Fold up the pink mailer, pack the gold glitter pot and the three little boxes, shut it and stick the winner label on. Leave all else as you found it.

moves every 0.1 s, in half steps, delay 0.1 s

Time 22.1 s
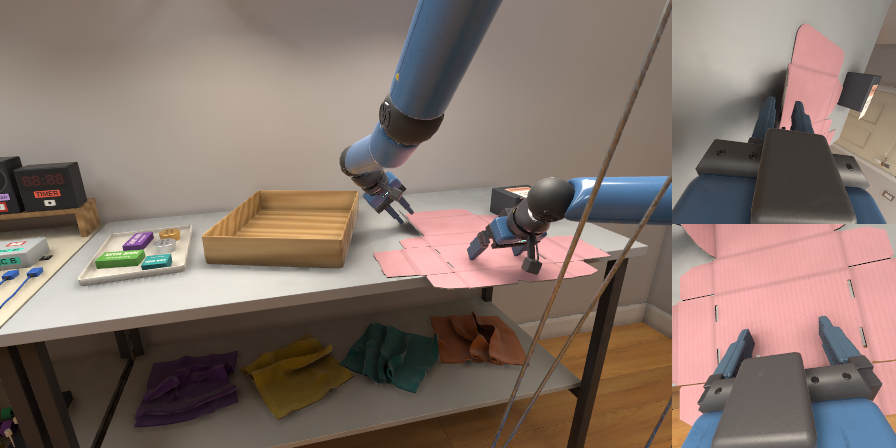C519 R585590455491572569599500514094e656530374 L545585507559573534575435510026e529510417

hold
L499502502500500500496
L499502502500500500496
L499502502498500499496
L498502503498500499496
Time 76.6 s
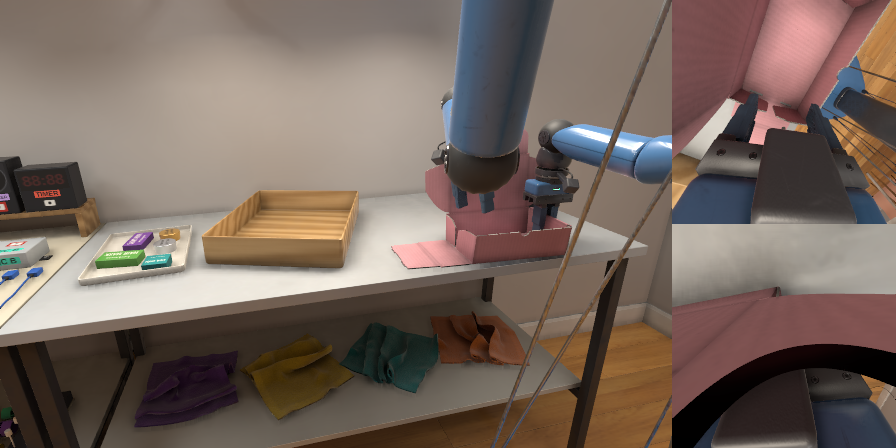C519 R622589476500600500599500516014e644527399 L574568466512599497532493405071e550525390

L477518503509530520500
L486518501
L493510500
hold
L500500500
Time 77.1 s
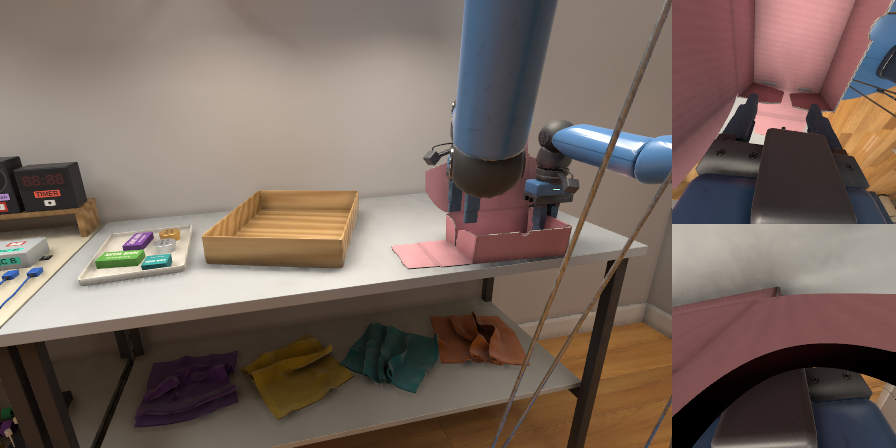C519 R622589476500600500599500516014e644527399 L569572466500600501514501401071e550526389

hold
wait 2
R501498498 L501500498502500501500
R499496497
L499498497500500500500
hold
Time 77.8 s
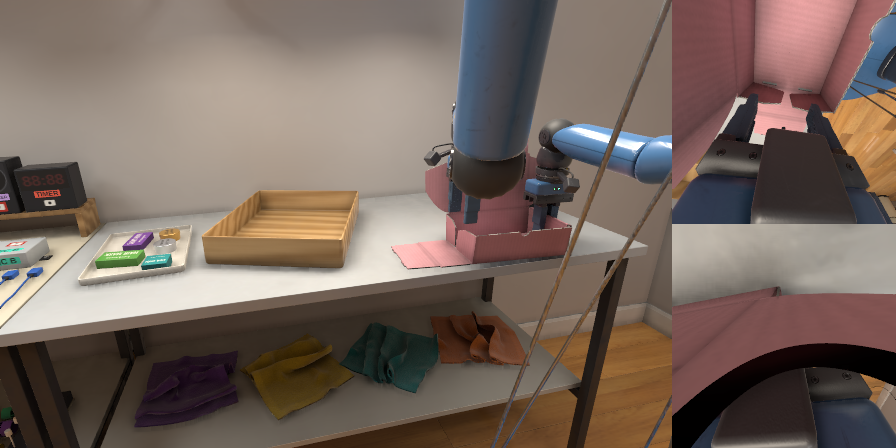C519 R622588476500600500599500516015e644527399 L569572466500600502514502401071e550526388

L500500500
hold
L498504496500500500503
L492516490497498501500
L490522489496496500500
L494520494498498499500
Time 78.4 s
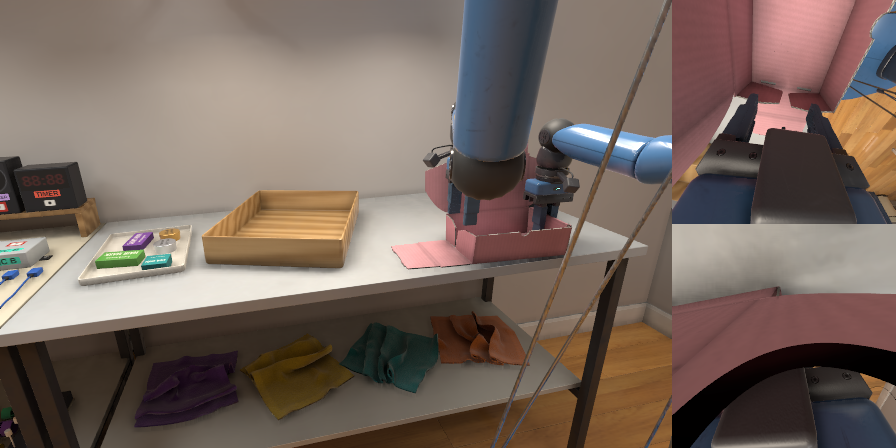C519 R622588476500600500599500516015e644527399 L568574465500600501515501401073e550526387

L498514499
R501500498 L500508500
L501510498500500500487
L500512500
R501500503506500501500 L500514500500500500482
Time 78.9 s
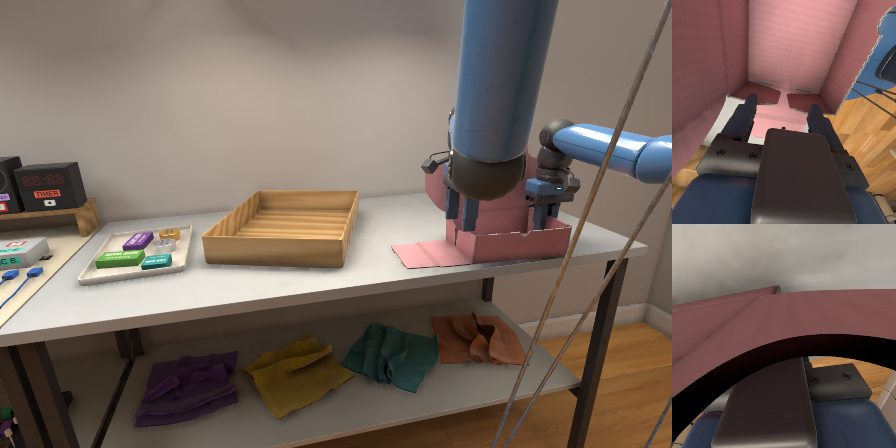C519 R622588475500600500599500516015e644527399 L568576464500600500516500401073e550526387

R499500506521500504500 L500516500
R498500508535502505500 L501514498
R499500509544500506500 L499516497
R498498511548500506500 L499518497
R498496511550500507500
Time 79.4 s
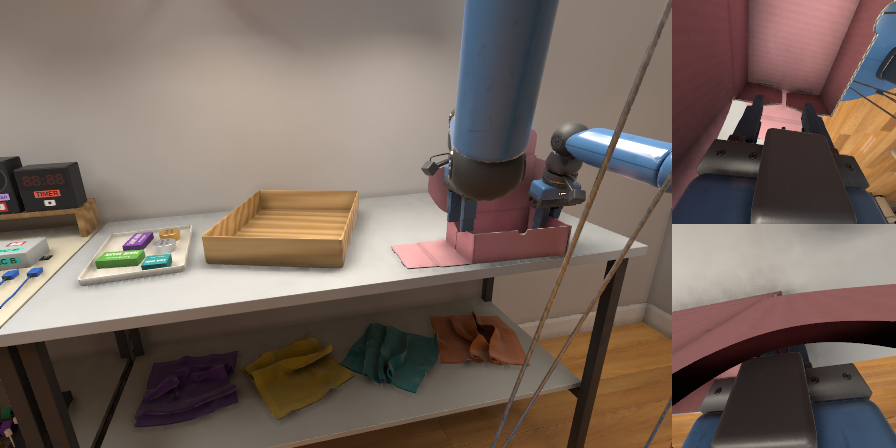C519 R622588477496597524599500516015e647529387 L568577464500600501516501401055e550526387

R498496511545500507500 L499520497
R498496511539500505500
R498498508530500504500
R500498504518500504500
R498500503508500502500
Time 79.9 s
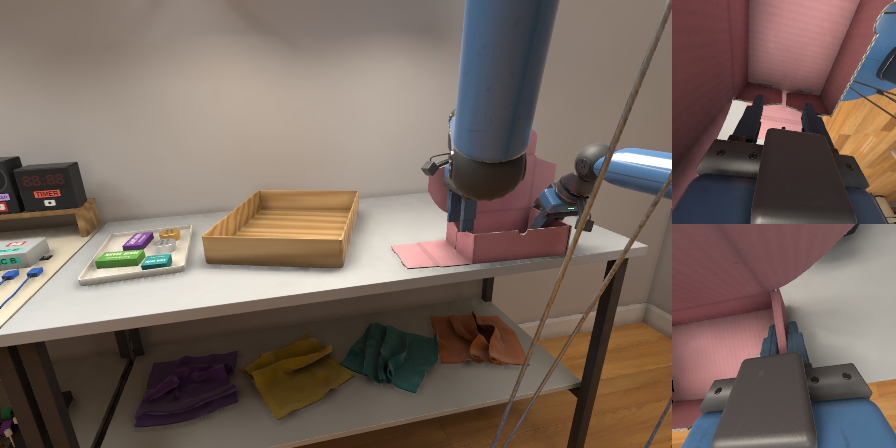C519 R622587479491580559599500516015e653530370 L568577464500600501516501401055e550526387

R498500503503500499500
hold
hold
R499504502500500500485
R499508502
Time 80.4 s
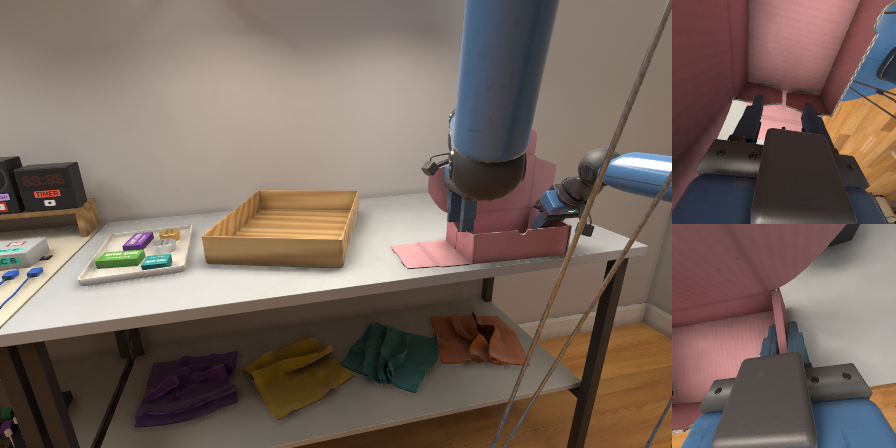C519 R622587479490578562599500516015e654530369 L568577464500600501516501401055e550526387

hold
hold
hold
R499500502
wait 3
R498506503
R498510503
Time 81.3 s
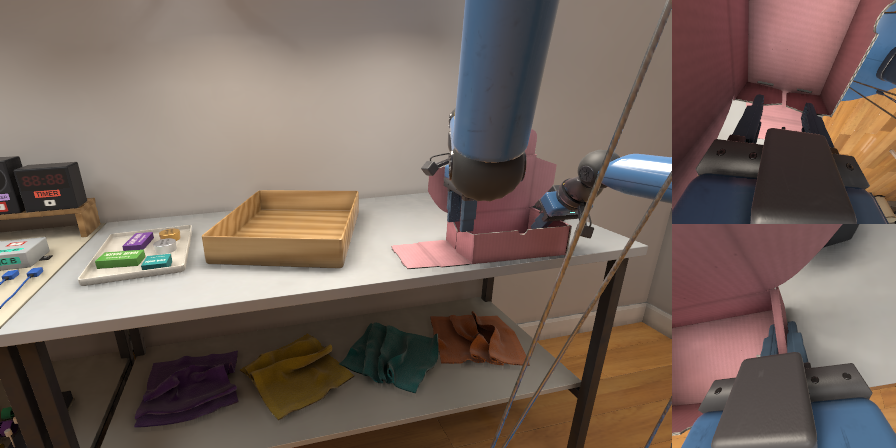C519 R622587479490578562599500515013e654529368 L568577464500600501516501401055e550526387

R498514503502498501500
R499520506504498500500
R499524506506498501500
R499528506506498501500
R499528506
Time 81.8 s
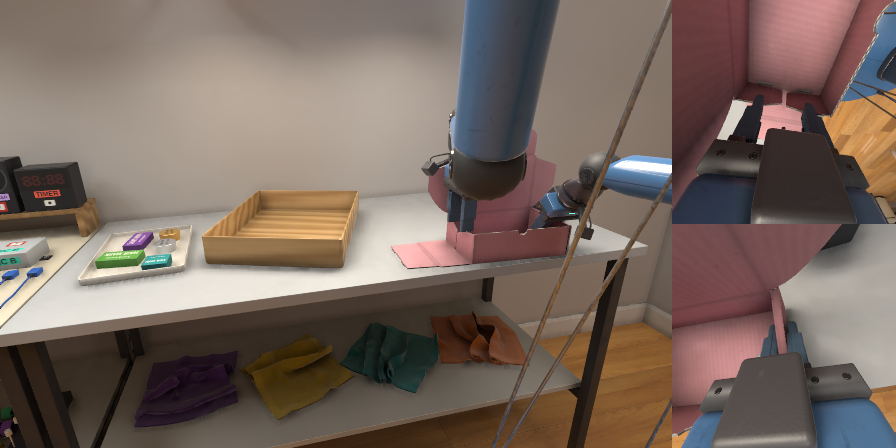C519 R622587479490576564599500515013e654529368 L568577464500600501516501401055e550526387

hold
R499528506502498501500
hold
hold
R499534506503498502500
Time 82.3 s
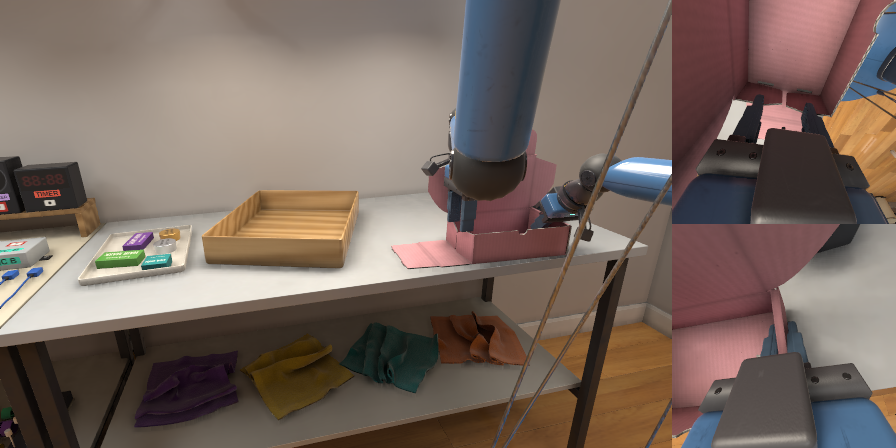C519 R622587480490575566599500515013e654529368 L568577464500600501516501401055e550526387

R498538508
R498540508504498500500
R498542508
hold
R500542507
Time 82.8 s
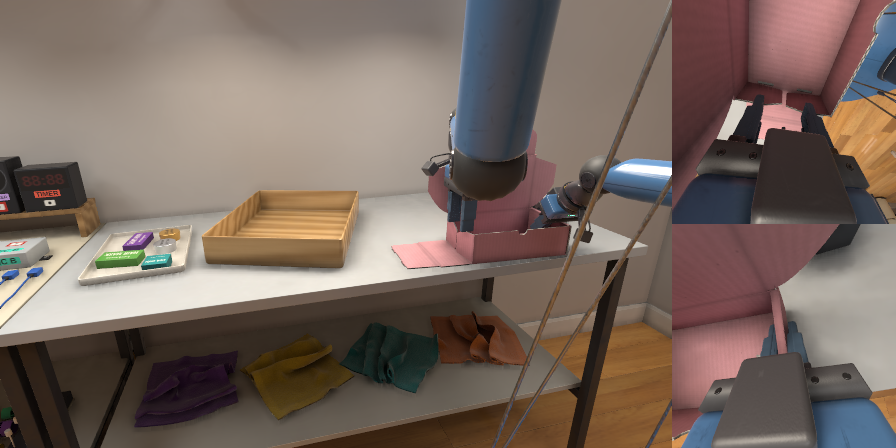C519 R621587480490574567599500515013e654529368 L568577464500600501516501401055e550526387

hold
hold
R499532506
R500522504502498501511
R499510502500500500500 L498520499
R499500502
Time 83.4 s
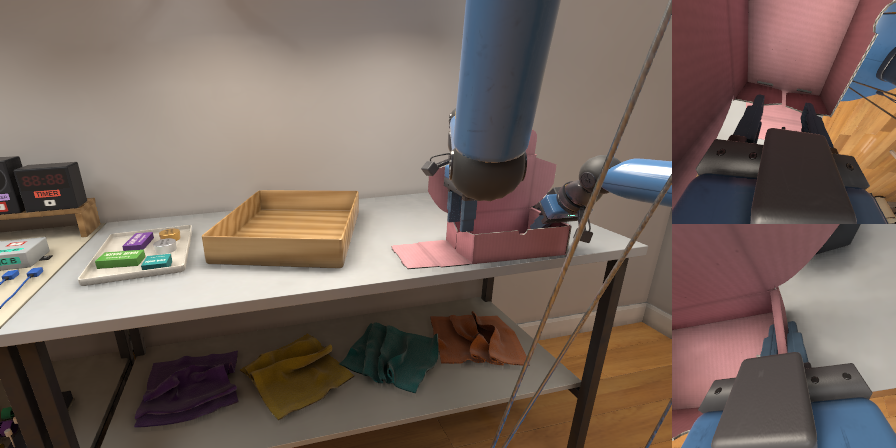C519 R622588480490575566599499515013e654530368 L568577464500600501516501401054e550526387

R496496502
R497494501497498501500
R500496496476500497500
R502494492455500493500
R502490489441500492500
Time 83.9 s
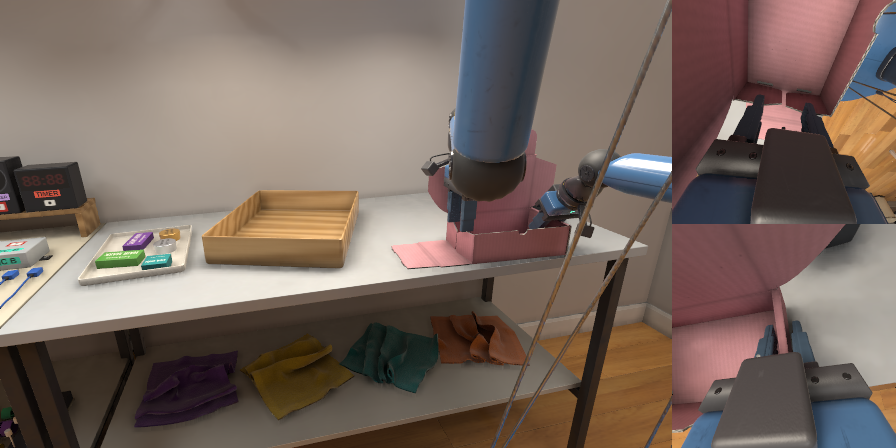C519 R622586478492582556599500515024e652530373 L568577464500600501516500401054e550526387

R502490485435500491500
R502490485438500490500
R501490487446500493500
R501492491461500495500
R500496496478500498500
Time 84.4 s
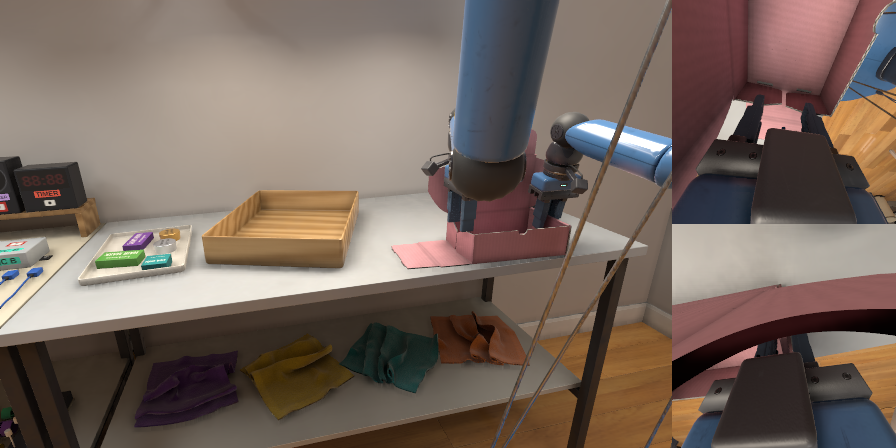C519 R622583474499600507599500516024e645528395 L568577464500600500516500401054e550526387

R501500498489500498500
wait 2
R498502503
hold
R498504503
R499504506
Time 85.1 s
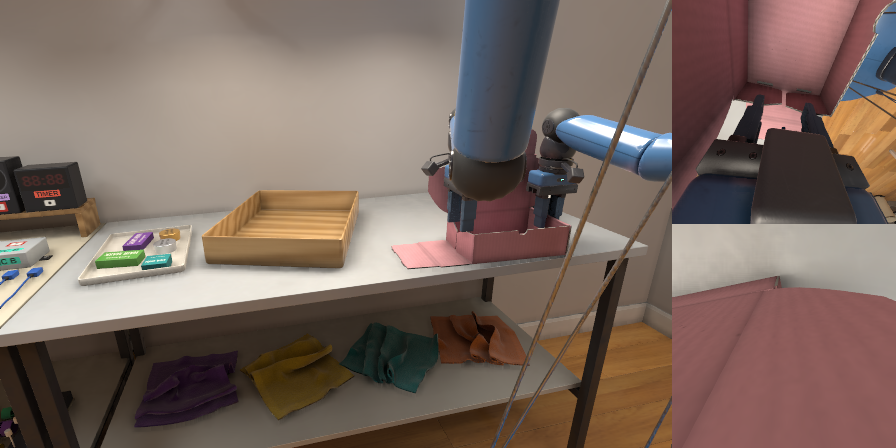C519 R622582474500600500599500516024e645528397 L568577464500600500516500401054e550526387

hold
hold
hold
R500470500
R502444497
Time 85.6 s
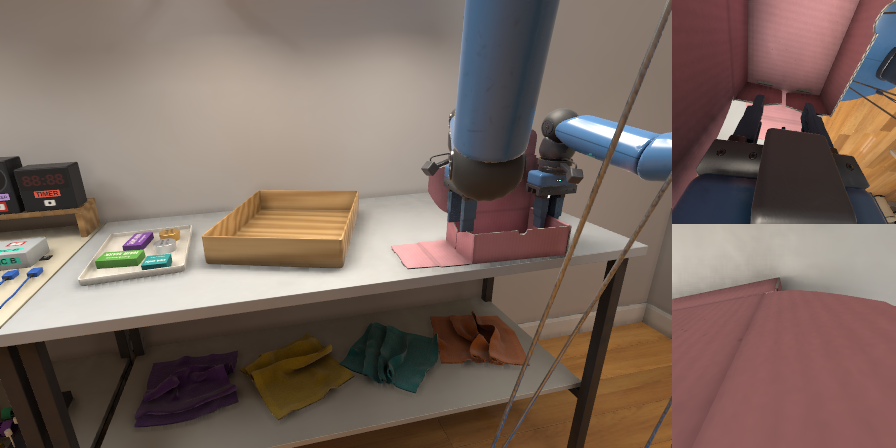C519 R622582474500600500599500516024e644528398 L568577464500600500516500401054e550526387

R513462498
R522492502
R516512505
R505522503
R501528503
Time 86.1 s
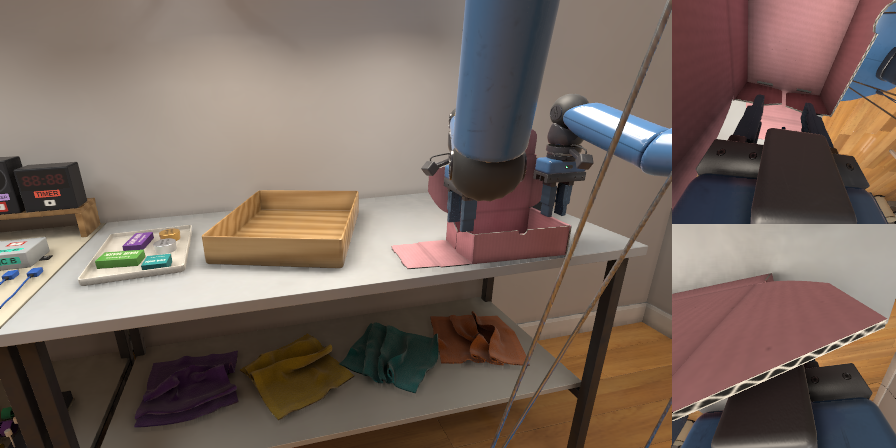C519 R625575474499600500599501516024e645528397 L568577464500600501516501401054e550526387

R501536503
R502538504
hold
hold
L500508500
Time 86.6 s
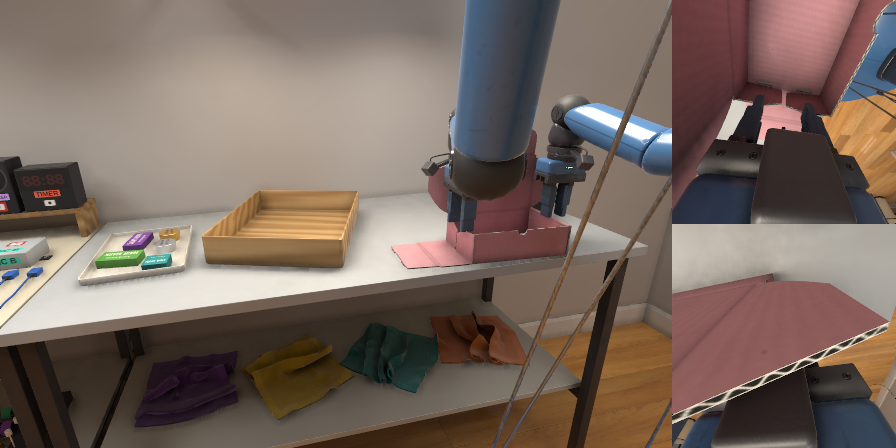C519 R625576474498600500599502516024e645527398 L568577464500600501516501401054e550526387

L498494499497498501460
L489476498499484502460
L477466500500466500460
R501532503 L467478501498450499500
R501526503 L462496500498440499460
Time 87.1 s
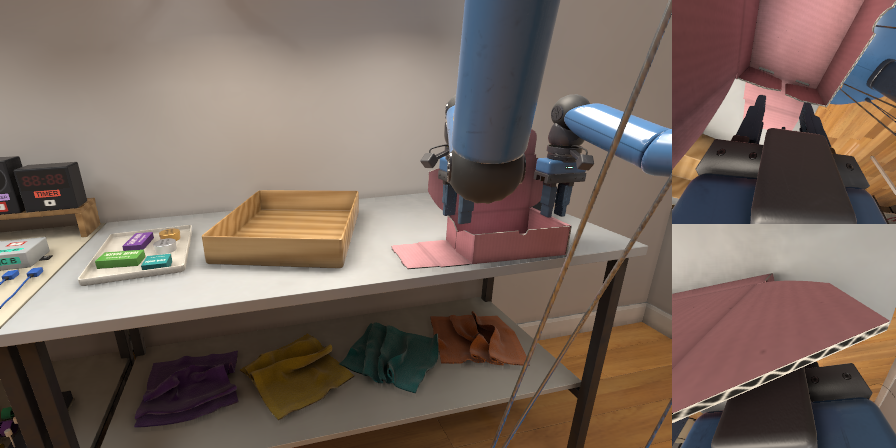C519 R625576474498600500599502516024e645528398 L563571462500600500539500408036e548527386

L461504499499436502464
L459506498499434502500
L460506497500434500500
L460506497498434499500
L462508498498434499500
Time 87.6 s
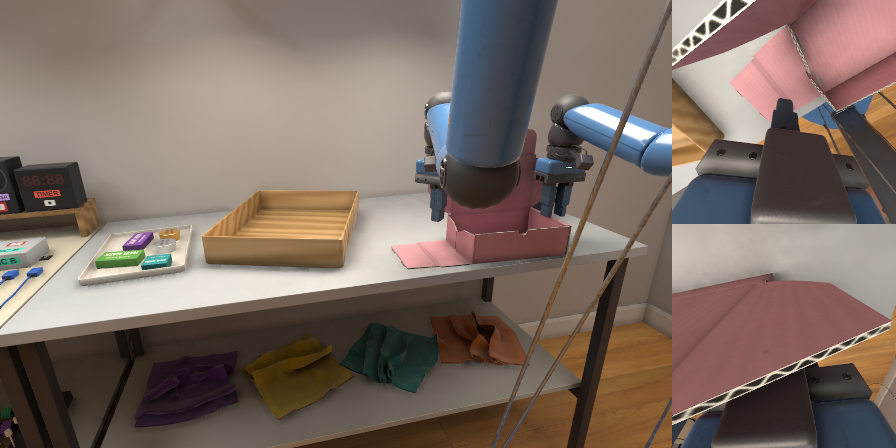C519 R625576474499600500599501516024e645528398 L552572460500600500586500449000e545527383

L461514499499436502500
L447526498499440502500
R501526503 L432538496500444500500
L426550495500452500500
L431552498500462500500
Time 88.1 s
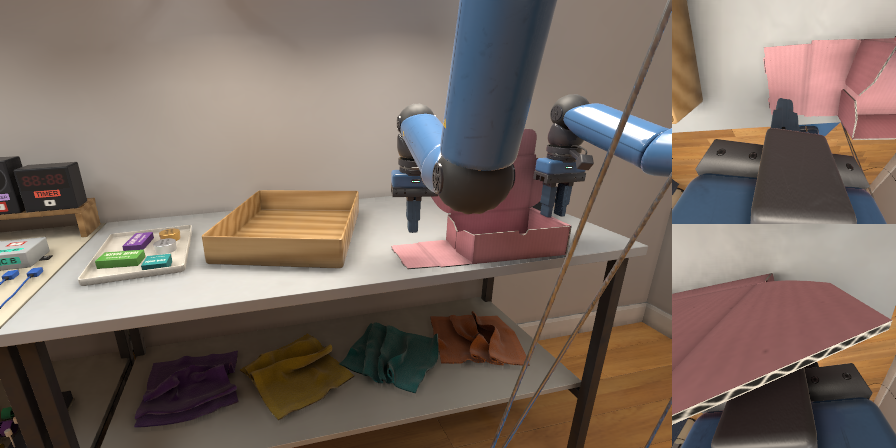C519 R625576474499600500599501516024e645528398 L538578458500600500600500499000e543528380

L453540500500474500500
L477522503499486502500
L492510505
hold
hold
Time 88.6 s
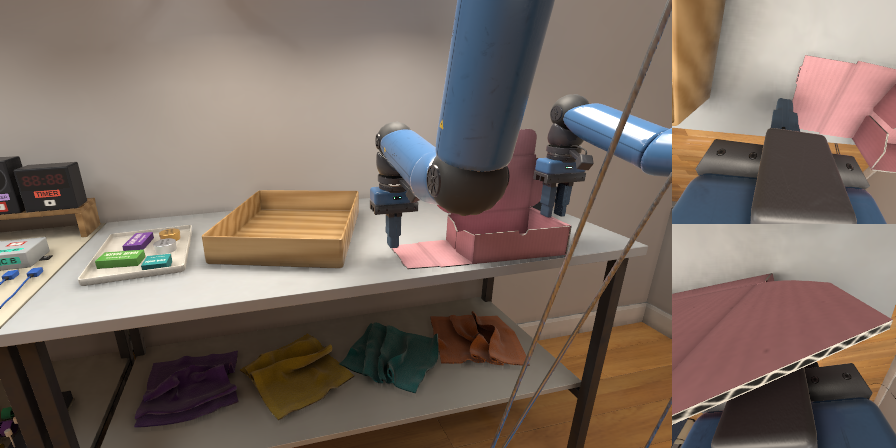C519 R625576474499600500599501516024e645528398 L529585457500600500599500516000e541528379

hold
L501502503
L501512503
L504530505
L504536505
L502530504
L502522504
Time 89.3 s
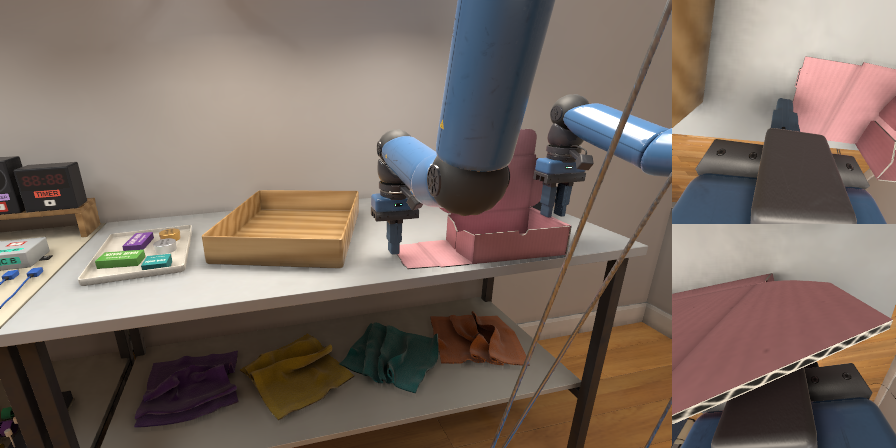C519 R625576474499600500599501516024e645528398 L530590457500600500599500515000e541528379

L503516507
L506510506
L513506506
L514502504
L513498506
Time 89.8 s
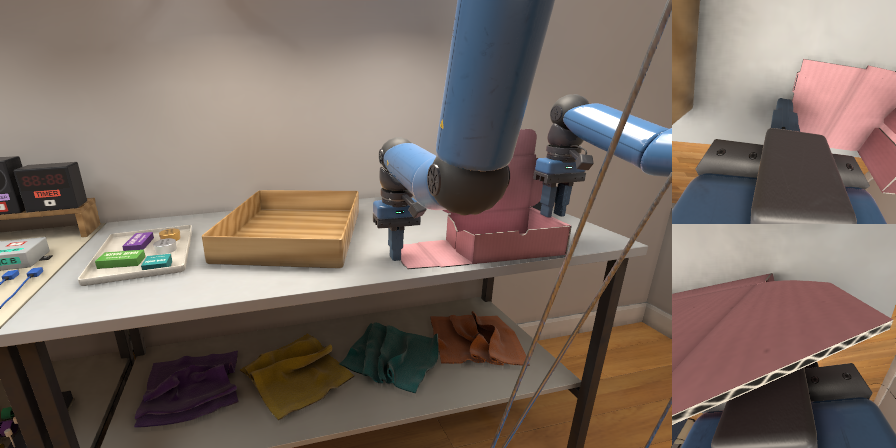C519 R625576474499600500599501516024e645528398 L531593458499600500599501516000e541528379

L510488506499500497500
L513474506
L516466508
L519460507
L525456508
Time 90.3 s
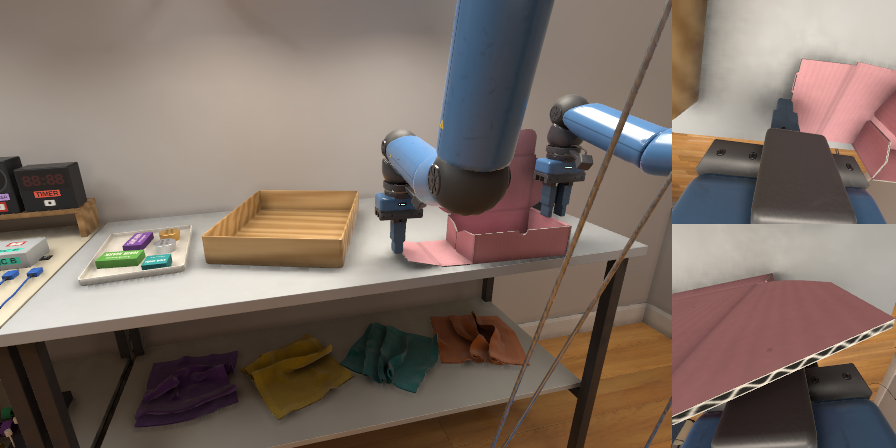C519 R625576474499600500599501516023e645528398 L532588458499600500599501516000e542528379

L534456509
L542462512
L545470511
L525484508
L485504502
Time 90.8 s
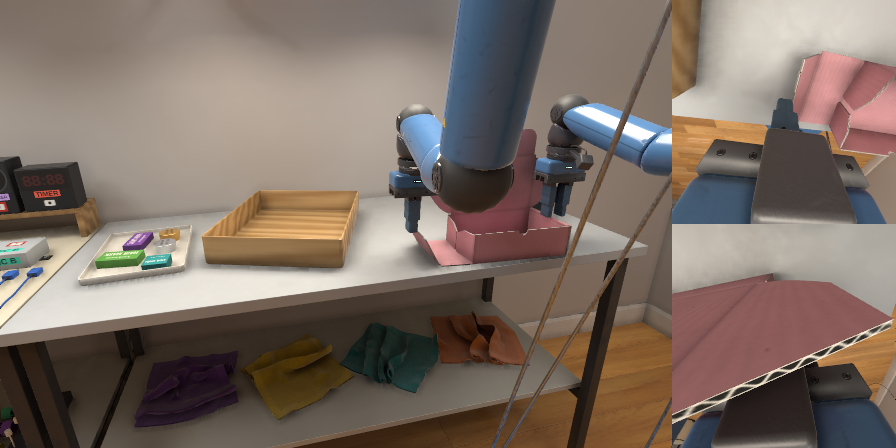C519 R625576474499600500599501516024e645528398 L541576459499600500599501515000e543528381

L459524498502500482500
L459538498505500454500
L465542500509500440500
L471542501510500441500
L485542502507500458500
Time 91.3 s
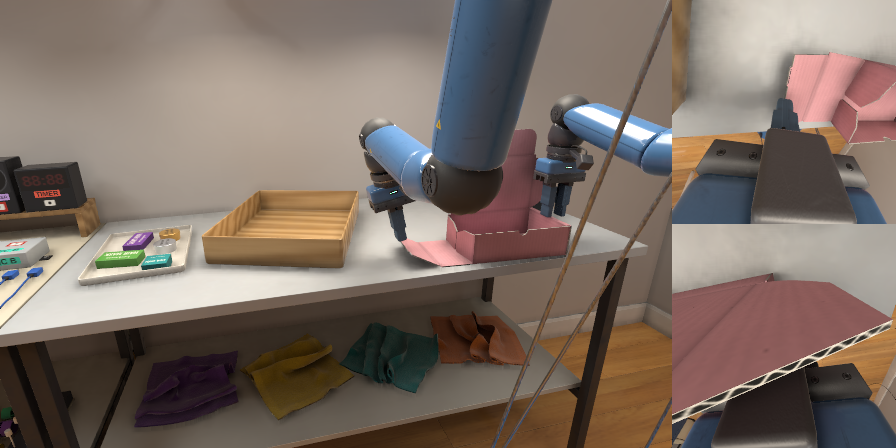C519 R625576474499600500599501516024e645528398 L532583458533594505593466514000e537528380

L501542505503500480500
L510534506
hold
L502504504
hold
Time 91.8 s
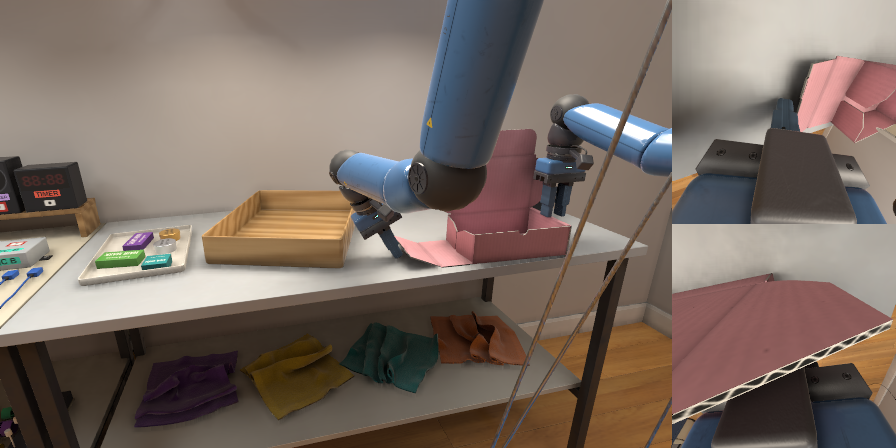C519 R625576474499600500599501516024e645528398 L532591458547588508587453513000e535527381

hold
hold
hold
L500504507
hold
L499504506
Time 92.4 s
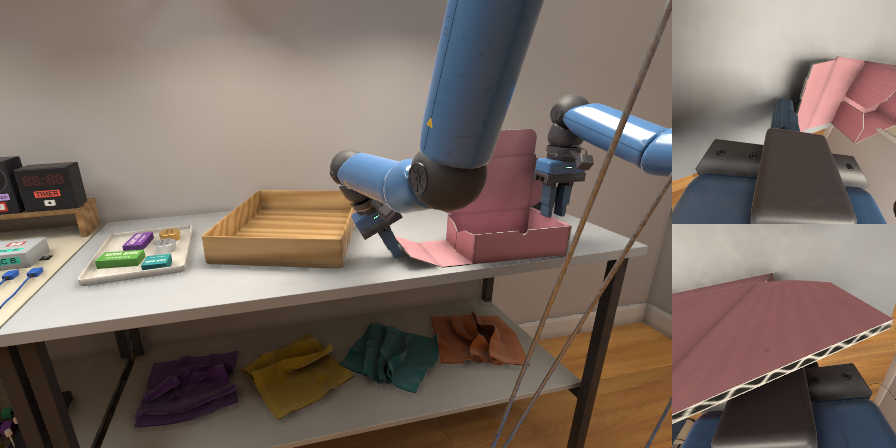C519 R625576474499600500599501516024e645528398 L532591458546588508587453513000e535527382

hold
hold
L513502506500498493500
L525500506502498482500
L522490506503500472500
L517478506505500465500
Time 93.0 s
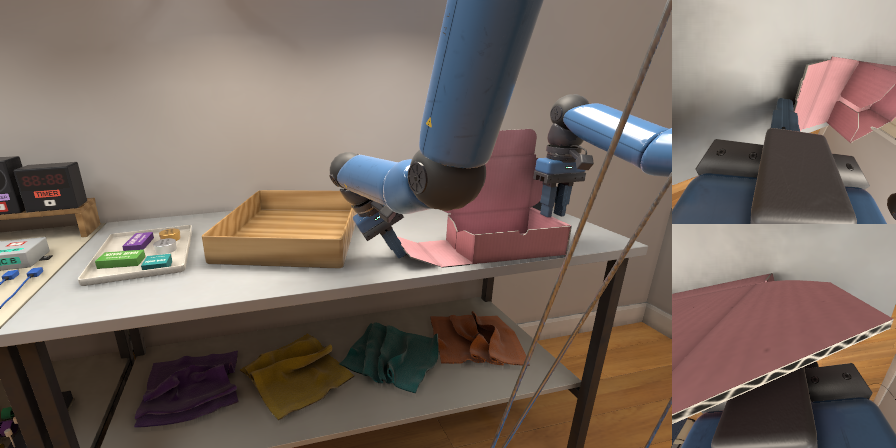C519 R625576474499600500599501516024e645528398 L535591459554584509582445513000e534527383

L519472507504500467500
L522468506503500472516
L524468507504500474500
L525468508503500476536
L531468510501500479500
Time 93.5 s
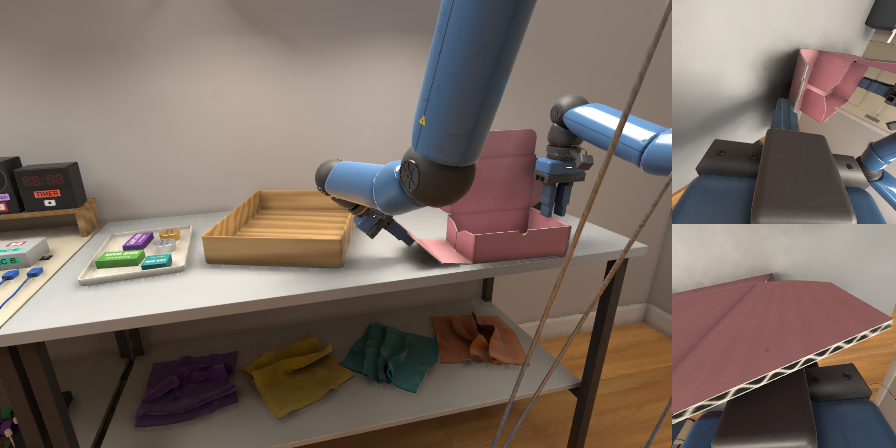C519 R625576474499600500599501516024e645528398 L541582460575564513564423510008e532526384

L539468510502500482538
L543472510502500485500
L547480512502500489523
L551490512501500491500
L555498513501500491500
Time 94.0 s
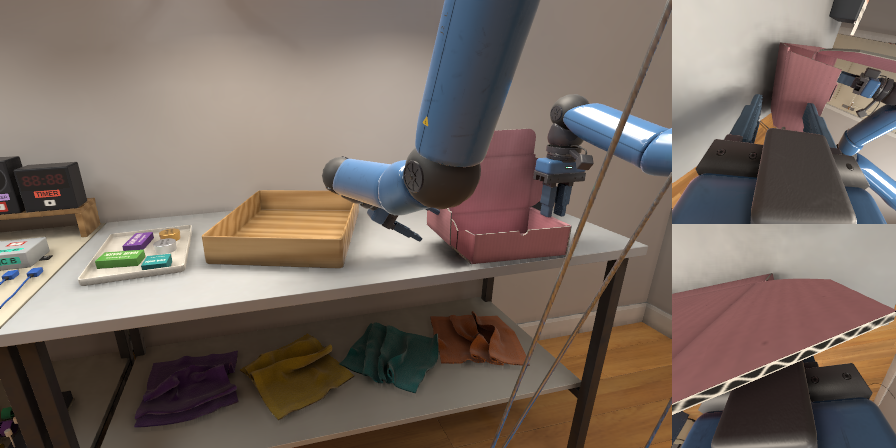C519 R625576474499600500599501516024e645528398 L552574462584553514552415508067e535527382

L554506512501500491500
L548510510500500493500
L533510508500500496500
L517508506499500497500
L507506504
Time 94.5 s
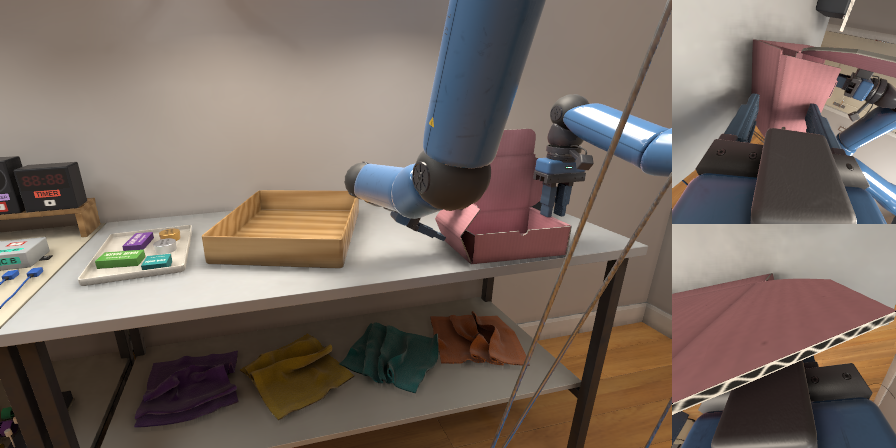C519 R625576474499600500599501516024e645528398 L564574463587547514547412507068e537527382

hold
hold
L524502510500502504497
L544500513497502512500
L538510511494500534490
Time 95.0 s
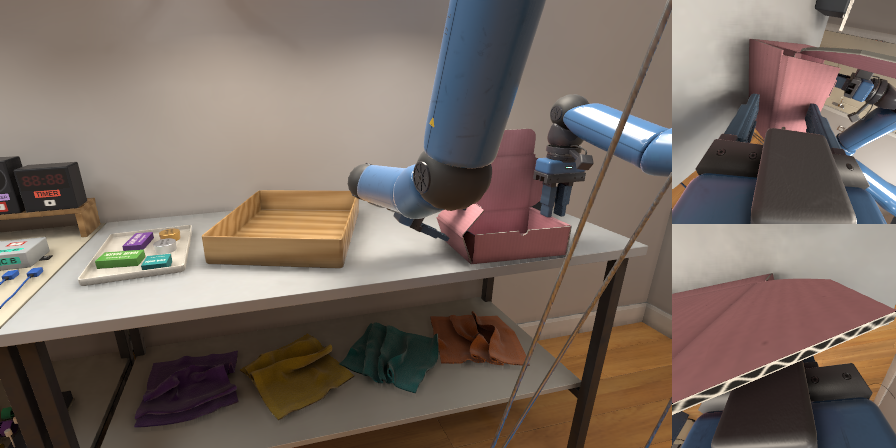C519 R625576474499600500599501516024e645528398 L568575464586549513548413507068e538527382

L523522509493500554482
L514526508491500565500
L511526509490500566493
L505528510491500565500
L504532512490500562500
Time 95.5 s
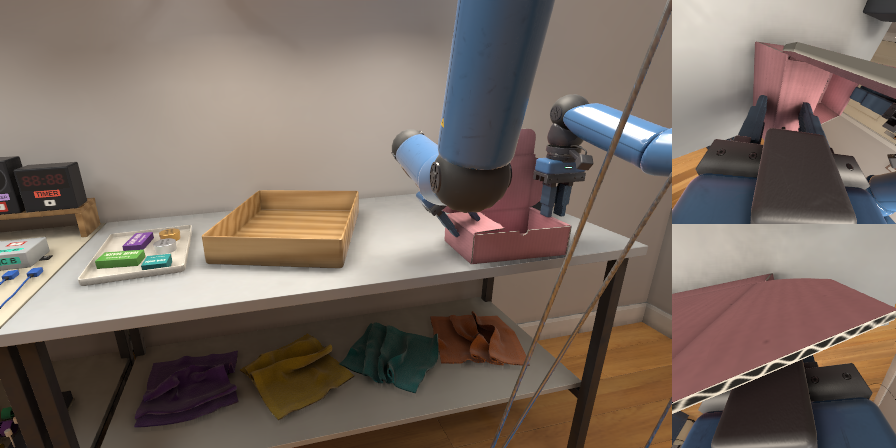C519 R625576474499600500599501516023e645528398 L572578465553584508583446513046e543528381

L500536512491500558500
L496536510492500551500
L493538507495500539500
L491538506496500526469
L488526504497500512500
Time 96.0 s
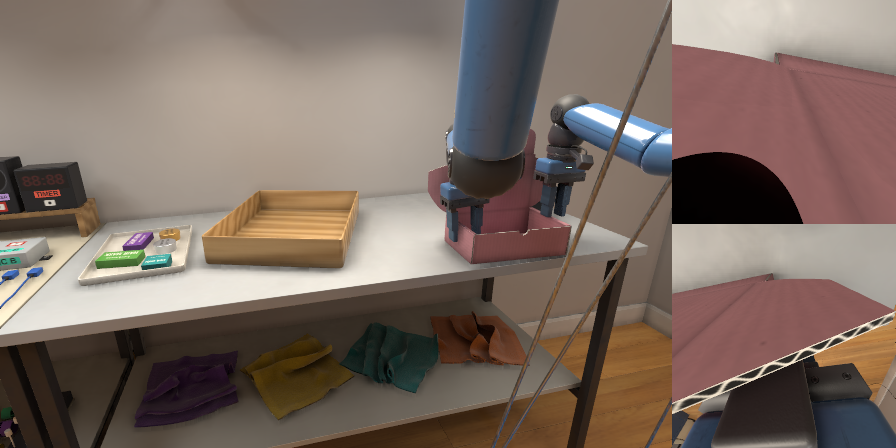C519 R625576474499600500599501516024e645528398 L572587467503600501599497515045e551525390

L487514502
L489506503
L492502502
L495500504
L497500505502500501500
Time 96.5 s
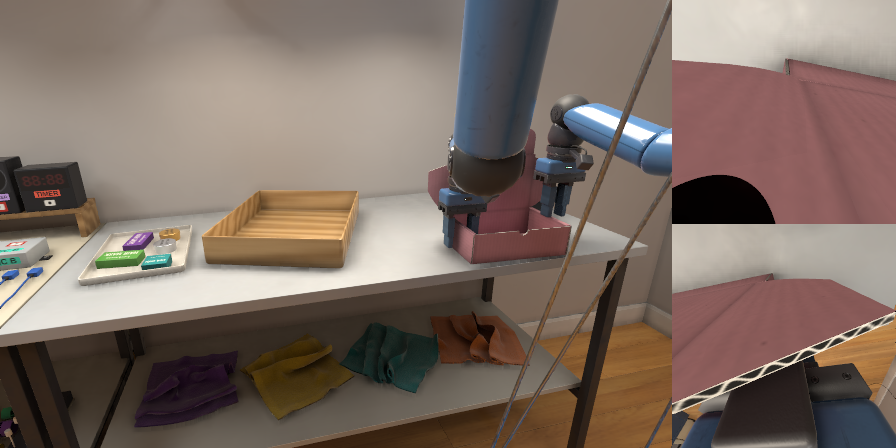C519 R625576474499600500599501516024e645528398 L569590466500600500599500515044e550525390

L498500508518500504500
L495502511536498506500
L497500517550498510500
L498500518560500513500
L500500519559500510500
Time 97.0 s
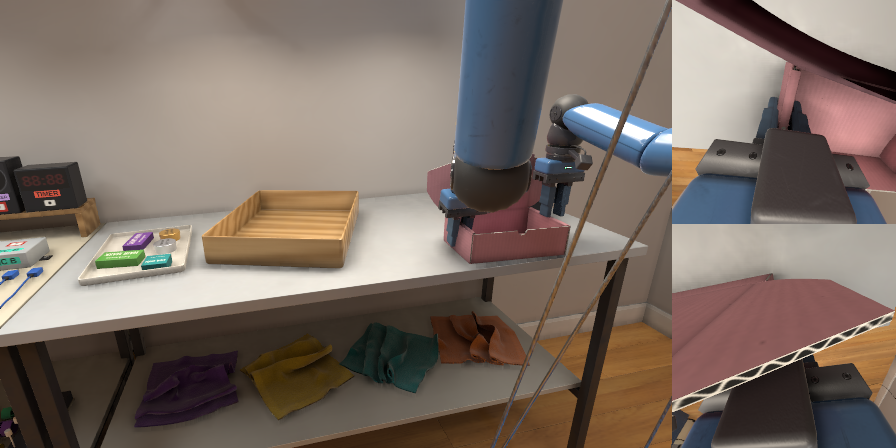C519 R625576474499600500599501516024e645528398 L568589468496596529599499516019e547529373

L501500517553498509491
L502500513538500507491
L504502509523500505491
L505504508512498503500
L505504508505498503492
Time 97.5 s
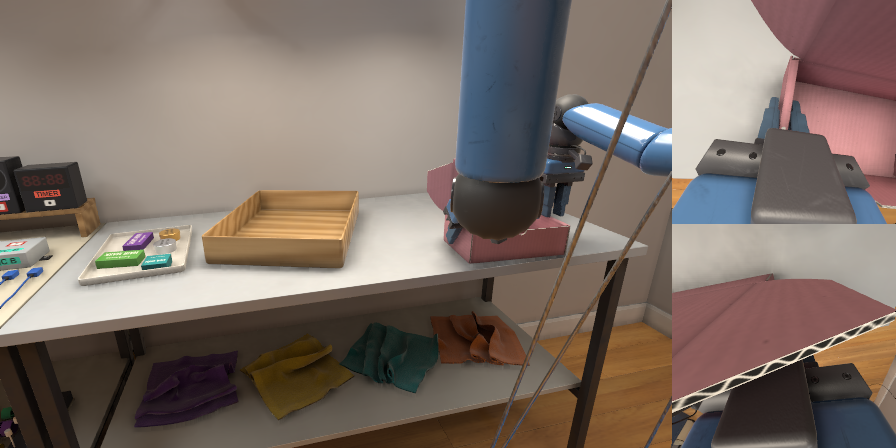C519 R625576474499600500599501516024e645528398 L567587470491579560599499515016e544530362

L506504506503498502492
L506504506502500501492
hold
hold
hold
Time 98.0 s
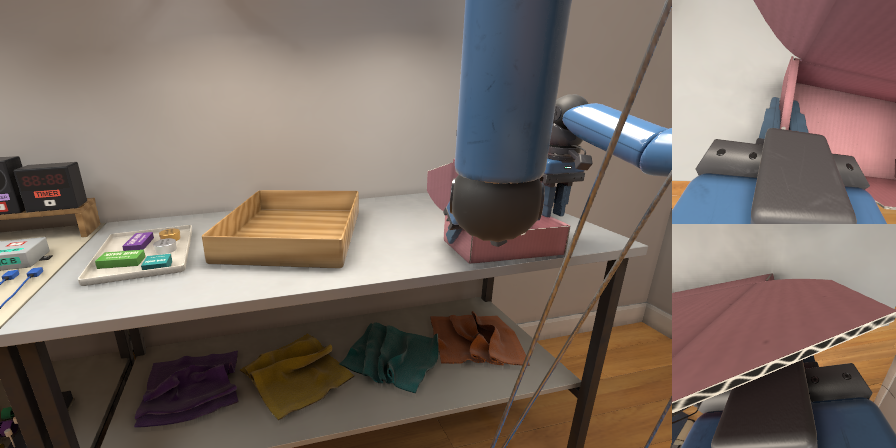C519 R625576474499600500599501516024e645528398 L567587470491578562599499515014e544530361

hold
L503502507
L501502505
hold
L501500505
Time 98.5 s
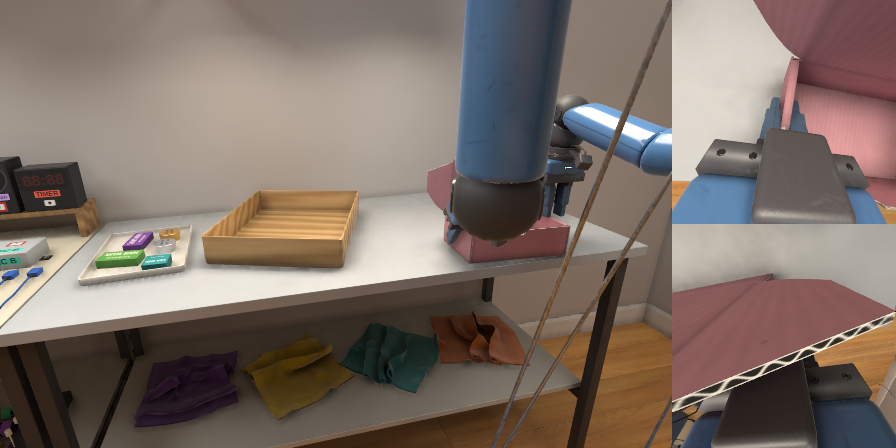C519 R625576474499600500599501516024e645528398 L567587470491578562599500515013e544530361

hold
hold
L501508505502498501500
L501514505
L500520507504498500500
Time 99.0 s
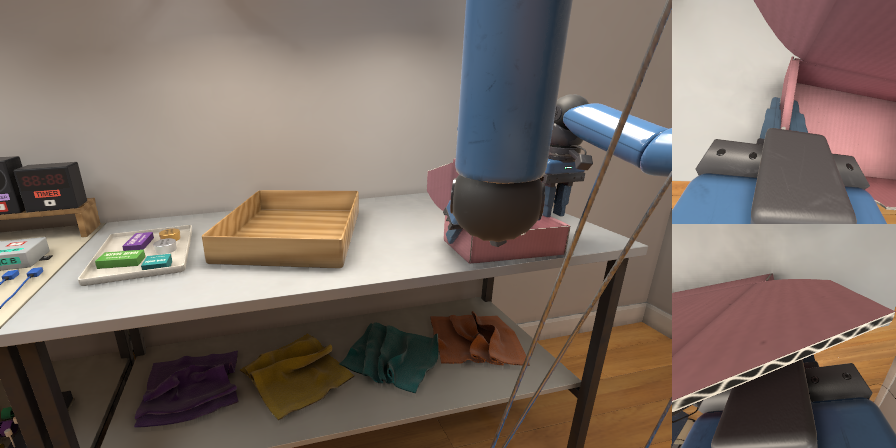C519 R625576474499600500599501516024e645528398 L567587470491578562599500515013e544530361

L500524507506498501500
L499530509506498501500
L499534509506498501500
L499538509504498500500
L499540509504500500500
